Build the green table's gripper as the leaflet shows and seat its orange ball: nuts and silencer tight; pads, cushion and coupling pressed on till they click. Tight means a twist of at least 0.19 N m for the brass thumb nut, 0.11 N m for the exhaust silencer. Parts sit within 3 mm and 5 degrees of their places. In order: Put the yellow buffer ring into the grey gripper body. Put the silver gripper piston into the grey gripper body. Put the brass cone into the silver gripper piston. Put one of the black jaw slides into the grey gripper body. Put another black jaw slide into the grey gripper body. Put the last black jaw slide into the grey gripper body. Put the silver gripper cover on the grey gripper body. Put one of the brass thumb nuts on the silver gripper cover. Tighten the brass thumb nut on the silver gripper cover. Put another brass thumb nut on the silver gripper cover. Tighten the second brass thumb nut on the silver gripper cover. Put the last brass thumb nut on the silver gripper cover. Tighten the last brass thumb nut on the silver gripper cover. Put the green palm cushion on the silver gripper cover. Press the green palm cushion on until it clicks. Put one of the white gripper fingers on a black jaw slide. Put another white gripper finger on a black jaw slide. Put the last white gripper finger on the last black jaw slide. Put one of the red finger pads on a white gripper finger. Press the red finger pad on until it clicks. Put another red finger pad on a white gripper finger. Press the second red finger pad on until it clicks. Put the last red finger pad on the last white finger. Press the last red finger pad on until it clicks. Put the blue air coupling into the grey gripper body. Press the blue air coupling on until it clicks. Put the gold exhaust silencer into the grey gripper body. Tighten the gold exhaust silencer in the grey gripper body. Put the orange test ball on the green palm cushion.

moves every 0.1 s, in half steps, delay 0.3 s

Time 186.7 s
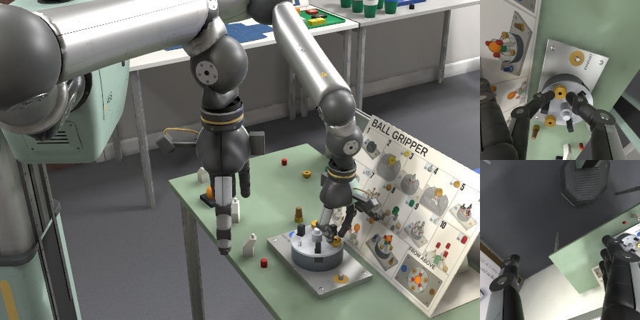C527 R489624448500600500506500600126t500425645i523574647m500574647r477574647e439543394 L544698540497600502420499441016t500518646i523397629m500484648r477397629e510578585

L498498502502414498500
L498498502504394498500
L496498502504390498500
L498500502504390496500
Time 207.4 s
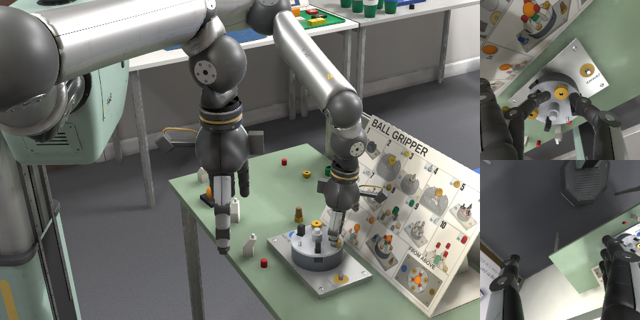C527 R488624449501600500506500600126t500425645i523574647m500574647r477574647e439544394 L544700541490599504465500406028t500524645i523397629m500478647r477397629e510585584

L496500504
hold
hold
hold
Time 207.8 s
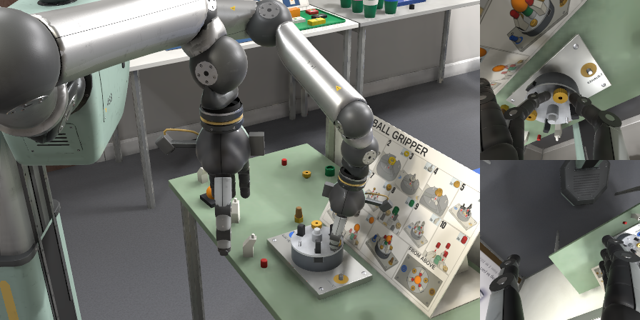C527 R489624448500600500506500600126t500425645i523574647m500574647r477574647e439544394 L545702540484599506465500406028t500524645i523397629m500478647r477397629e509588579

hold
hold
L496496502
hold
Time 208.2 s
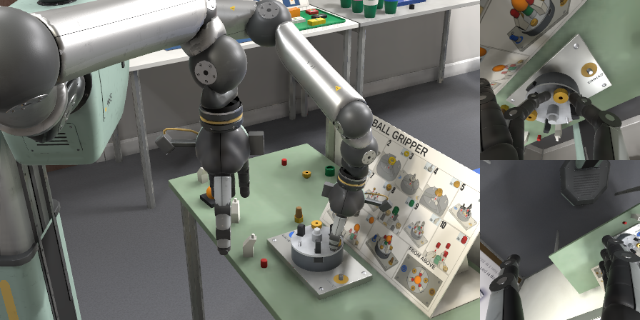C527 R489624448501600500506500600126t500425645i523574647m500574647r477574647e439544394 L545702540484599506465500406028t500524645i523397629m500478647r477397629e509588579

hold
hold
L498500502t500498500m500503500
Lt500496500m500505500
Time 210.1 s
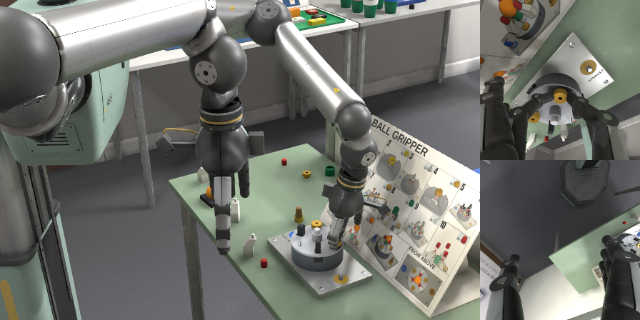C527 R488624448501600500506500600126t500425645i523574647m500574647r477574647e439544394 L544702540485599508454500411017t500519644i523411640m500484646r477411640e509587577

L498498502500524500500i500502501r500500499
L498496504500524500500i500503501r500501501
L498498504500522500500i500503501r500505503
L498498504498516500500r500504502
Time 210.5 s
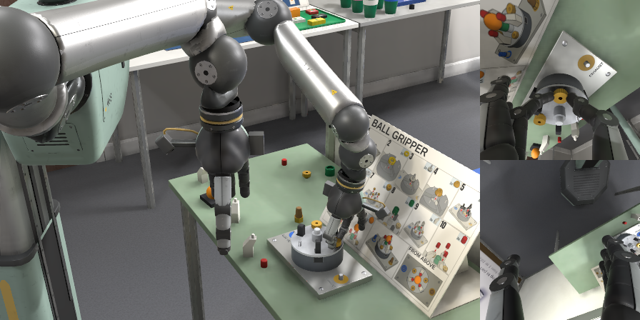C527 R489624448500600500506500600126t500425645i523574647m500574647r477574647e439544394 L545702540486599511439500421017t500519644i523419644m500484646r477415642e509586575

Lr500499499
Lr500500499
Lr500502501
L498498502500500500500
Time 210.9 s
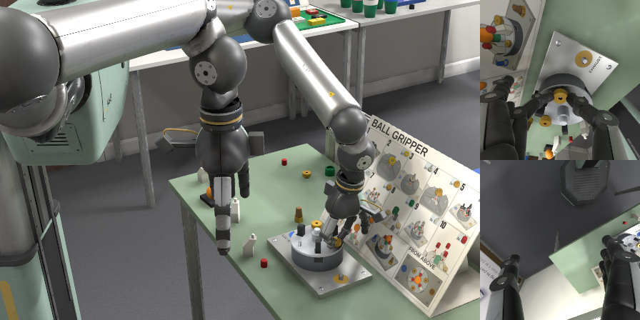C527 R488624448501600500506500600126t500425645i523574647m500574647r477574647e439544394 L545702540488599512428500431017t500519644i523422645m500484646r477418644e509585573

Lr500504502
hold
hold
L498498502500500500500
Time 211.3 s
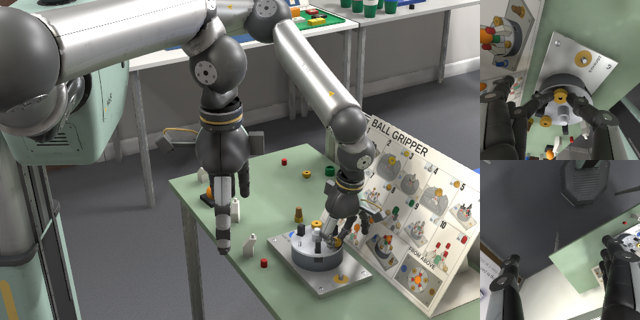C527 R489624448501600500506500600126t500425645i523574647m500574647r477574647e439544394 L545702540488599512428500431017t500519644i523422645m500484646r477419644e509585573

hold
hold
hold
Lt500470484m500543471
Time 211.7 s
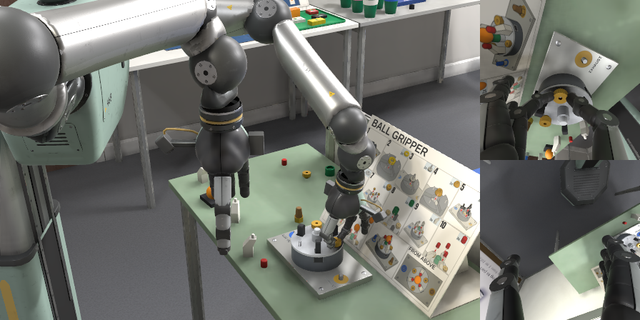C527 R489624448501600500506500600126t500425645i523574647m500574647r477574647e439544394 L545702540488598512429500430017t500519644i523422645m500484646r477422645e509585573

Lt500485494m500523489
Lt500501500m500501500
Lm500499500
hold
Lt500500499
Lt500501500m500500499
Lt500502500m500498500
Lm500498500
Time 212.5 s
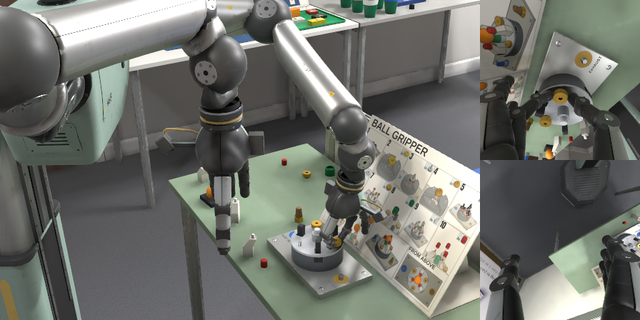C527 R489624448500600500506500600126t500425645i523574647m500574647r477574647e439544394 L545702540488598512428500430022t500521644i523422645m500482646r477422645e509585573

Lm500499500
Li500498499r500498499
Li500488494m500498500r500487493
Li500483491r500483490
Lt500501501i500484490r500484489
Li500489492r500489492
Li500493494m500498500r500492493
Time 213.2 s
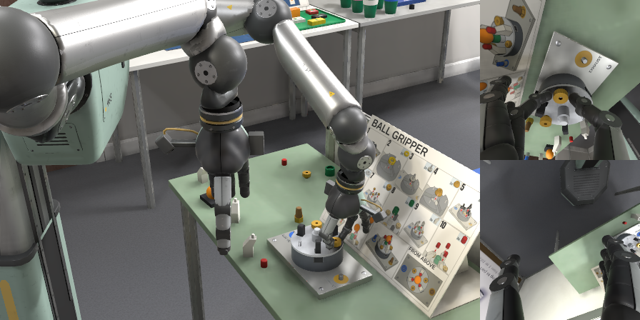C527 R489624448501600500506500600126t500425645i523574647m500574647r477574647e439544394 L545702540488598512428500430026t500523644i523415642m500479646r477414642e509585573

L496480502500502498500t500503500i500492493m500496500r500495496
L496454504r500497497
L489442527500492500500i500496496
L471448564502476500500i500496497r500499499
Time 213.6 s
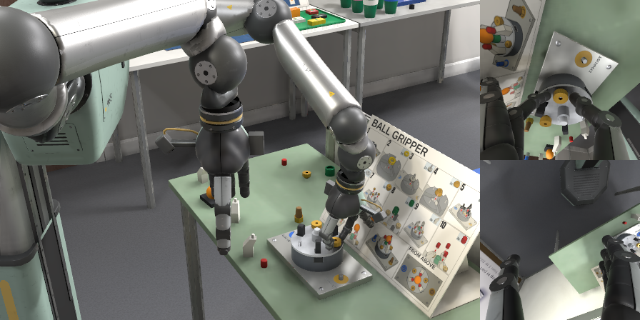C527 R489624448500600500506500600126t500425645i523574647m500574647r477574647e439544394 L544702540488598512428500431029t500524645i523402634m500477646r477400631e509585573

L456468593502462500500
L450490608502452500500e492506632
L448504612504442498500i500499499
L448508614506436497500
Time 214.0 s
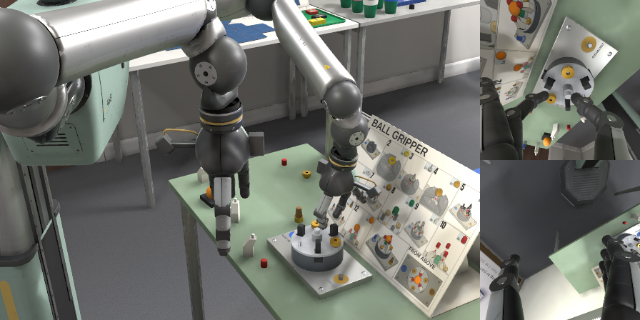C527 R489624448501600500506500600126t500425645i523574647m500574647r477574647e439544394 L541691549488599512437501423035t500527645i523399631m500475646r477398629e510575583

L454506614506430495500
L463508617506426495500
L481508619505426493500
L499508623505424493500
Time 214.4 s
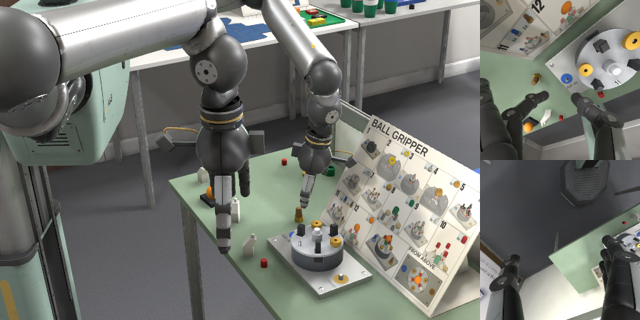C527 R489624449500600500506500600126t500425645i523574647m500574647r477574647e439544394 L530692574485599508478505403035t500527645i523397629m500474646r477398629e506576613

L513508621503424492500
L523508620503426490500e443524571
L525506620505428489500
L525506620505432489500
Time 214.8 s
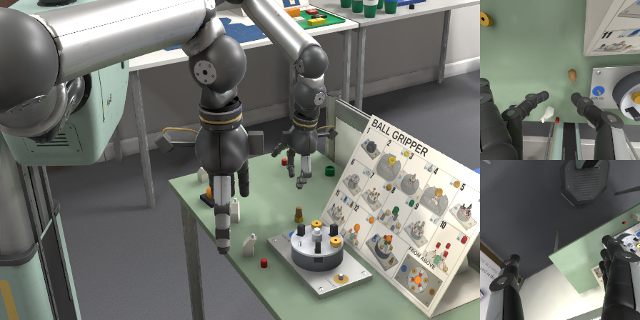C527 R488624449501600500506500600126t500425645i523574647m500574647r477574647e439544394 L527694600487599503535508407035t500527645i523397629m500474646r477398629e494579637

L527506618503438490500
L527510618503444490500
L523526600503456492500
L517550579501468494500
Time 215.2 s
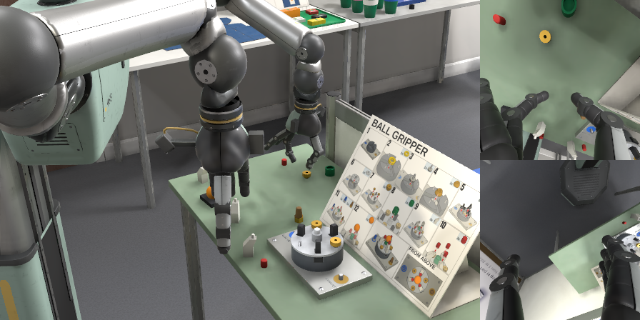C527 R489624449501600500506500600126t500425645i523574647m500574647r477574647e439544394 L534696627494600500579505439035t500527645i523397629m500474646r477398629e482583651

L511560545502480496500
L504554518
L500534500
L496512496
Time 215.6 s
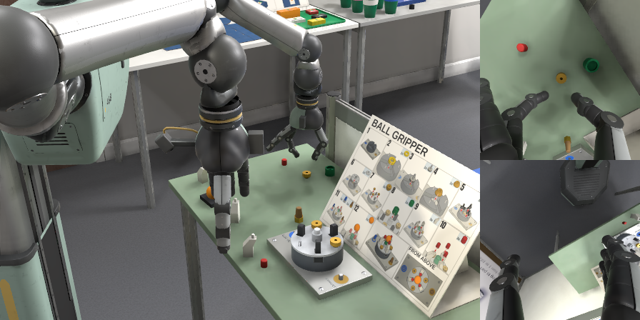C527 R489624449501600500506500600126t500425645i523574647m500574647r477574647e439544394 L538704647499600500594501466035t500527645i523397629m500474646r477398629e478588654

hold
L498498498
hold
hold
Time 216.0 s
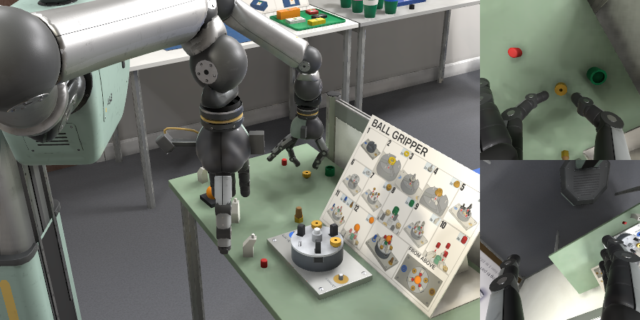C527 R489624449500600500506500600126t500425645i523574647m500574647r477574647e439544394 L539710648499600501595501467035t500527645i523397629m500474646r477398629e479593652

hold
hold
L498496498
L498496498
hold
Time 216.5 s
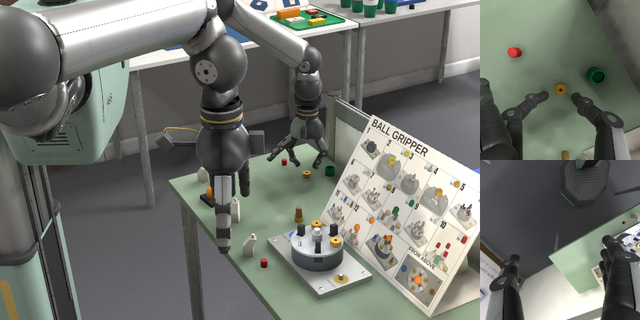C527 R489624449500600500506500600126t500425645i523574647m500574647r477574647e439544394 L539711648499600501595501467035t500527645i523397629m500474646r477398629e479593652

hold
Re506490501 L498514498500498498500
L498530498
L498534498498498498500
L498528500
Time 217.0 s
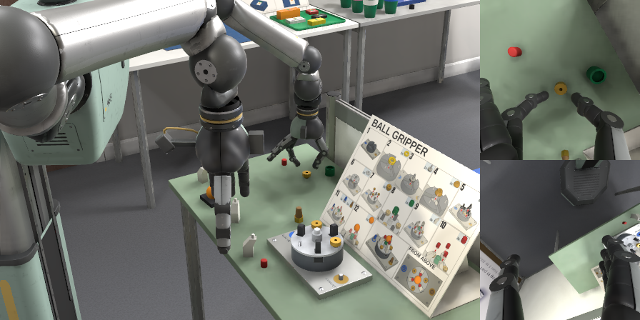C527 R489624449501600500506500600126t500425645i523574647m500574647r477574647e439544394 L539710648499600501595501467035t500527645i523397629m500474646r477398629e479593652

L498514500
hold
hold
Lt500499500m500501500
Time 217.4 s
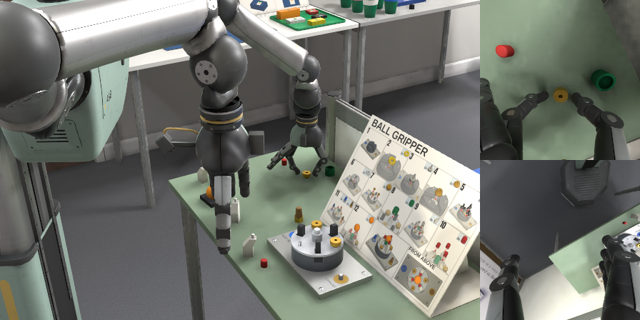C527 R489624449500600500506500600126t500425645i523574647m500574647r477574647e439543394 L539717648500600500595500469035t500527645i523397629m500474646r477398629e481596650

L498498498t500495500m500504500
hold
Lt500495500m500504500
Lt500495500m500504500
Lt500495500m500504500
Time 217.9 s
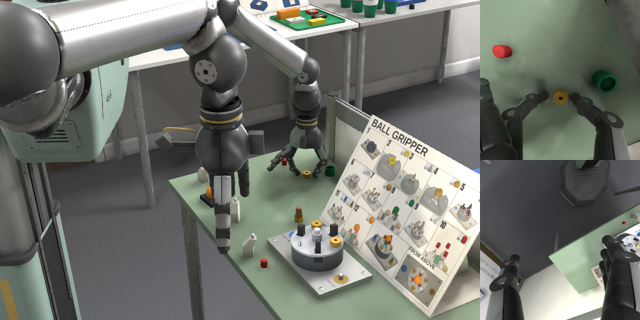C527 R489624449501600500506500600126t500425645i523574647m500574647r477574647e439543394 L539718648500600500595499469033t500526645i523397629m500476646r477398629e481597649

Lt500495500m500504500
Lt500499500m500502500
Lt500497499i500503502m500507498r500502502
Lt500494497i500506505m500512496r500505504
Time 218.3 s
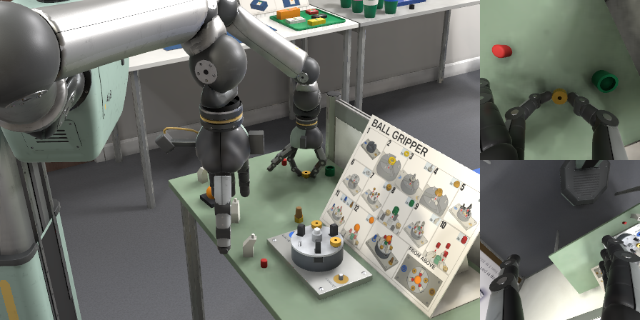C527 R489624449500600500506500600126t500425645i523574647m500574647r477574647e439543394 L539718648500600500595499469023t500520645i523397629m500480647r477398629e481597649

Lt500492497i500506505m500513495r500506505
Lt500491497i500506505m500513496r500506505
Li500506505r500506505
Li500507505r500507505
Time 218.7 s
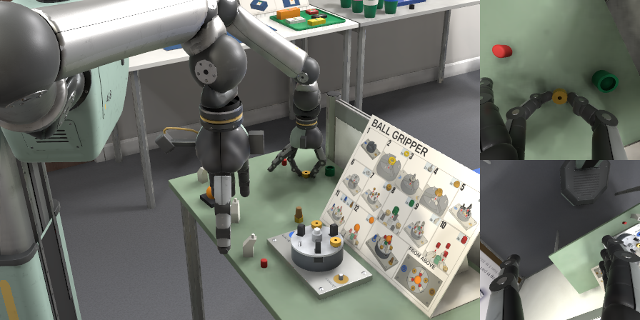C527 R489624449500600500506500600126t500425645i523574647m500574647r477574647e439543394 L539718648500600500595499469020t500519645i523401632m500481646r477401632e481597649

Li500507504r500507504
L498494498i500507504m500513495r500507504
L497472494i500507504r500507504
L496450482500502500500i500507504r500507504
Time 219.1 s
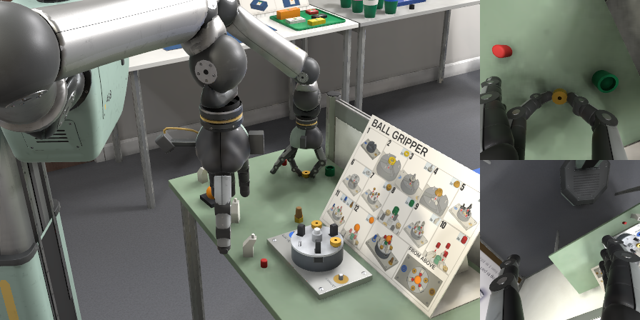C527 R489624449500600500506500600126t500425645i523574647m500574647r477574647e439543394 L539718648500600500595499469020t500519645i523409638m500482647r477408638e481597649

L490446447500508500500i500507504r500507504
L486454409500514500500r500507503
L484464387500520500500
L483472379500526500500t500493498i500502501m500511496
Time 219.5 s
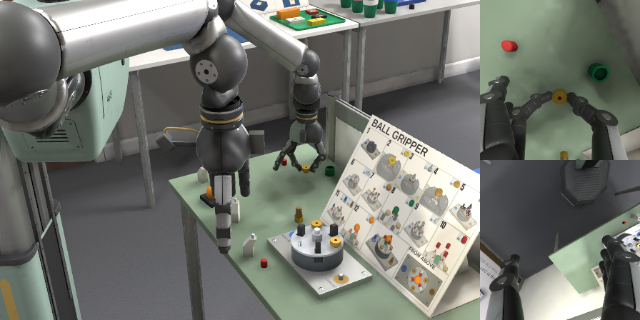C527 R489624449500600500506500600126t500425645i523574647m500574647r477574647e439543394 L538711645501600500595499468020t500519645i523417643m500482646r477417642e479593652

L482474377500528500500t500496499i500501500m500507498r500499500e535484470
L482474377500530500500i500497498m500505498r500495498e542486461
L480474377500532500500i500494497r500493497
L479478382500534502500i500493496m500506498r500493497
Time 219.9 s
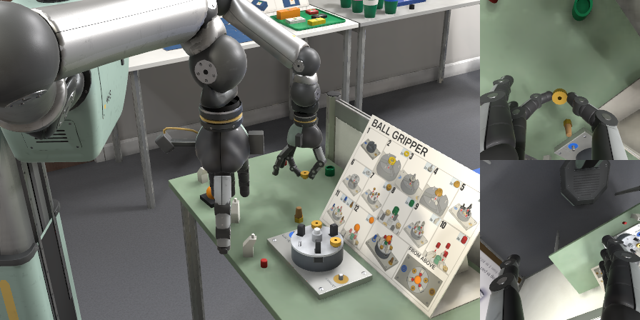C527 R489624449500600500506500600126t500425645i523574647m500574647r477574647e439543394 L535704620501600500588499452020t500519645i523421645m500482646r477423645e480589651

L483476379500534500500t500496499i500494497r500495497
L482474377500534500500
L480474377500532502500e548490428
L482476377498530500500e549492418
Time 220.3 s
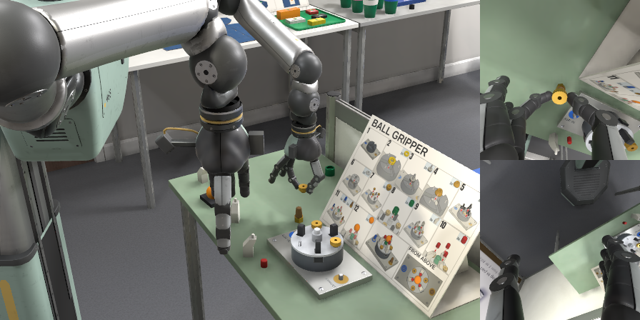C527 R489624449500600500506500600126t500425645i523574647m500574647r477574647e440542394 L531699593501600500573500432021t500519645i523415642m500481646r477415642e489587642

L483476379500528500500e546492410
L481478381500526500500r500498499
L482490389500520500500
L485504403498514500500
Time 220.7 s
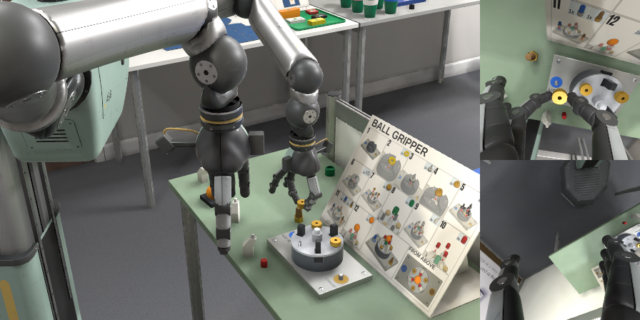C527 R489624449500600500506500600126t500425645i523574647m500574647r477574647e439543394 L528694566501600500555500416021t500519645i523412640m500481646r477413640e500585627

L489524441
L494538483500502500500
L498528500
L498508504
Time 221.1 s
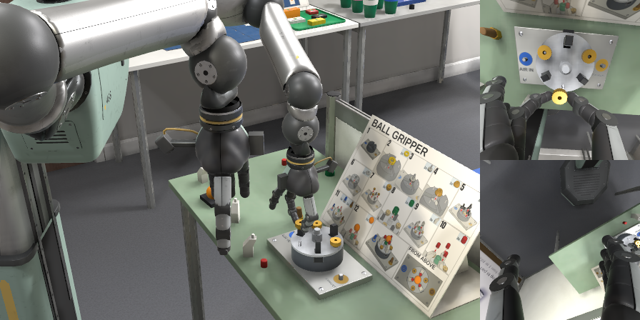C527 R489624448501600500506500600126t500425645i523574647m500574647r477574647e439543394 L524693542500600500543500410021t500520645i523412640m500481646r477412640e507586607

hold
hold
hold
hold
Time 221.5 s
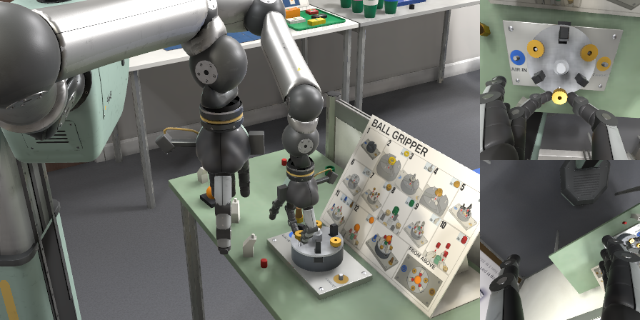C527 R489624449500600500506500600126t500425645i523574647m500574647r477574647e439543394 L524698542500600500542500409021t500519645i523412640m500481646r477412640e508590604

hold
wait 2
L498498504
hold
hold
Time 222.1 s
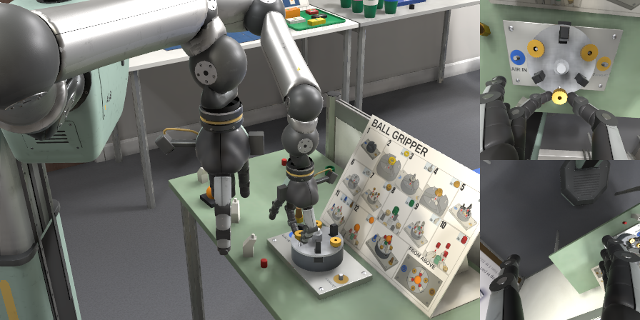C527 R489624448500600500506500600126t500425645i523574647m500574647r477574647e439543394 L524698542500600500542500409021t500519645i523412640m500481646r477412640e508590604

hold
L498500502500500498500
L496500500500500496500
L496502500500500496500
L496504500
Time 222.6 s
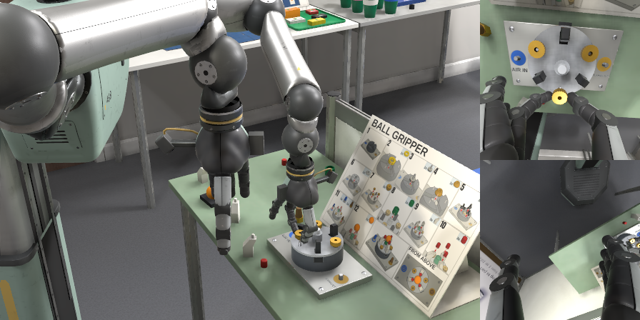C527 R489624448500600500506500600126t500425645i523574647m500574647r477574647e439543394 L524698542500600500542500409021t500519645i523412640m500481646r477412640e508590604

L498504500
L498504500
L498504502
L498504502
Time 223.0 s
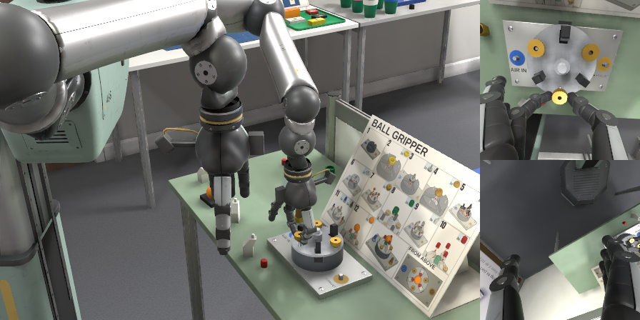C527 R489624448501600500506500600126t500425645i523574647m500574647r477574647e439543394 L524699542502600500542499409021t500519645i523412640m500481646r477412640e508590604

L498502502
L498502502
L498504502
L498506502
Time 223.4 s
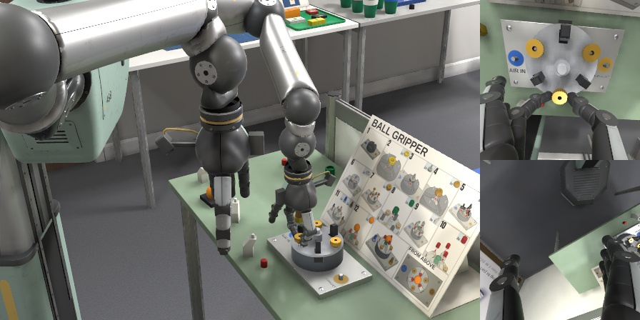C527 R489624448500600500506500600126t500425645i523574647m500574647r477574647e439543394 L524700542502600500542499409021t500519645i523412640m500481646r477412640e508591604

L498506502
L498506502
L498504502
L498498502t500495498m500507498r500501501
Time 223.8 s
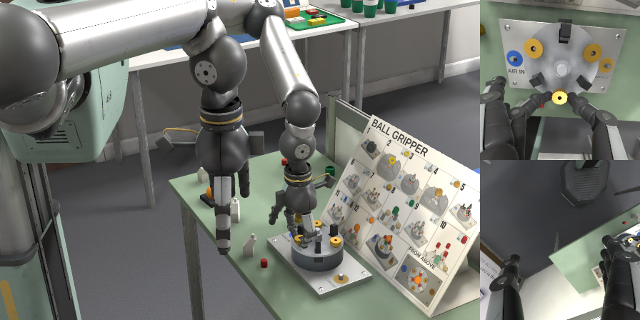C527 R489624448501600500506500600126t500425645i523574647m500574647r477574647e439543394 L524701542502600500542499409021t500520645i523412640m500481646r477412640e508592604

Lt500494498i500502501m500508498r500503502
Li500503501r500504502
Li500503502r500504502
Li500503501
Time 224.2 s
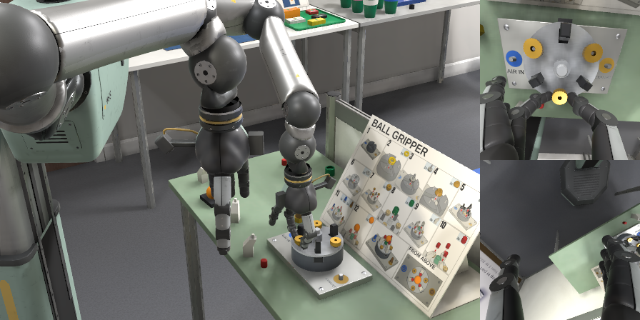C527 R488624448501600500506500600126t500425645i523574647m500574647r477574647e439543394 L524702542502600500542499409021t500519645i523413640m500481646r477412640e508592604

hold
Lt500495498m500507498r500501501
Lt500498499i500499500m500503499
Lt500501500i500498500m500499500r500499500
hold
Lt500501500m500499500r500500499
Lt500501500m500499500
Lt500503500m500498500
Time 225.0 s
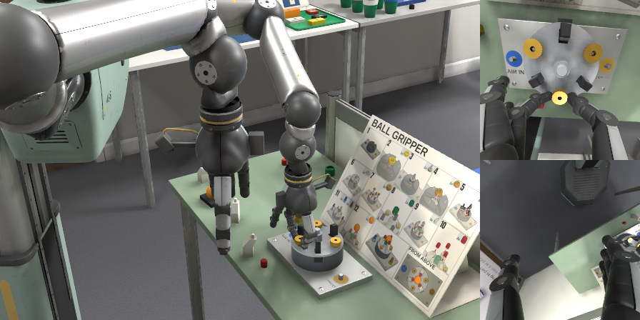C527 R489624448501600500506500600126t500425645i523574647m500574647r477574647e439543394 L524702542502600500542499409023t500520645i523415642m500480646r477416642e508592604

Lm500498500
Li500497498m500499500r500496498
Li500490493r500491495
Lt500501500i500489492r500490494
L496486502500500498500i500488491r500490493
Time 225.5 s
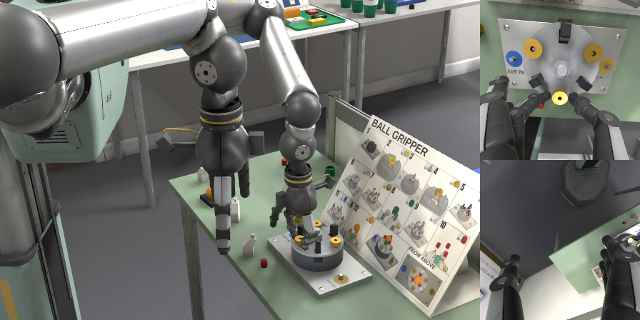C527 R489624448501600500506500600126t500425645i523574647m500574647r477574647e439543394 L524702542502600500542499409027t500523645i523415642m500478647r477416642e507592604

L496470502502498496500i500491493r500491493
L496474502500464496500i500493495r500493495
L496490500498422498500
L496498502498402500500r500497498
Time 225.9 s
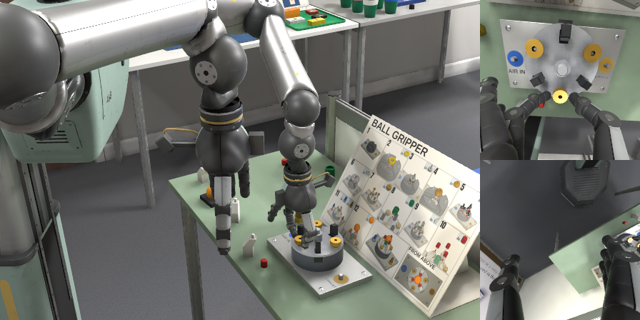C527 R489624448500600500506500600126t500425645i523574647m500574647r477574647e439543394 L524700542503600500543499410028t500524645i523403633m500478647r477405635e508592604

L500500502496398498500
L500500502496396498500r500499499
L498498502496396498500e500504498
L496498502498396498500e502496496
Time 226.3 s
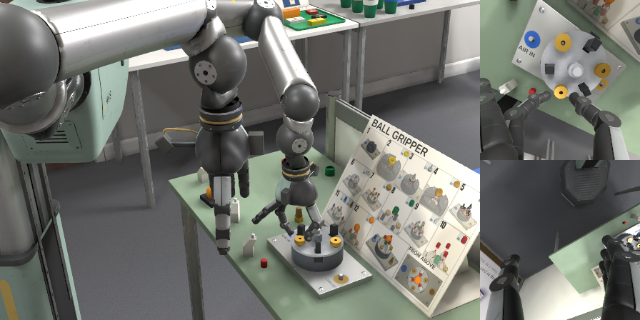C527 R489624448501600500506500600126t500425645i523574647m500574647r477574647e439543394 L524697542504600501585497448029t500524645i523398629m500478647r477398630e507594606

L498498500496396498500r500498498e501500494
L498500500496396498500r500497497e502498496
L498498502496396498500
L498498502496396498500e500500500
